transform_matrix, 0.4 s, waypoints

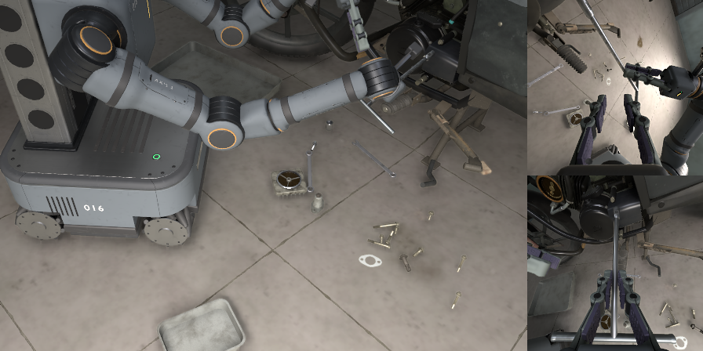R 688 -6 406, 29 74 -60, 71 -59 -38, 10. L 621 90 454, 34 -59 -73, -3 -78 62, 30. Camera 441 -1080 1190, -3 70 -72, 100 5 1
right matrix: 0.643 0.708 0.293 0.688 0.316 -0.593 0.741 -0.006 0.698 -0.384 -0.605 0.406; gripper: 0.010
left matrix: 0.940 -0.030 0.339 0.621 0.189 -0.783 -0.593 0.090 0.283 0.622 -0.731 0.454; gripper: 0.030

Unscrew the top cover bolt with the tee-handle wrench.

right matrix: 0.738 0.644 0.201 0.693 0.322 -0.598 0.734 0.031 0.593 -0.477 -0.648 0.421; gripper: 0.000
left matrix: 0.865 0.258 0.431 0.589 0.500 -0.509 -0.701 0.083 0.039 0.821 -0.569 0.466
